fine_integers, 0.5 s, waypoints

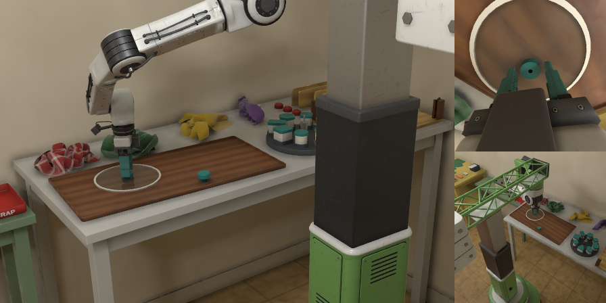R 681 270 34, 0 0 -100, -87 50 0, 49. Base. Camera -1069 922 810, 80 -47 -37, -51 -86 -3
68138,27034,3393,-15744,27167,-5,4911,0,0,0

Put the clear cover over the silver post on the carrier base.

68187,27067,2309,-15739,27168,-8,2411,17,18,-1
